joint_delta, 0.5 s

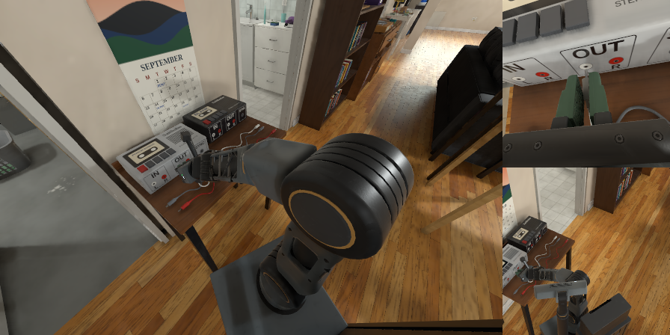R joints -17 -6 136 -57 -12 -125, 472 157 53, 74 40 -54, 44 -90 -7, 11. Torso joints 181. Base. Camera 11 131 488, 61 -30 -73, -45 -89 0

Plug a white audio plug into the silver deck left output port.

R498519481505501497489
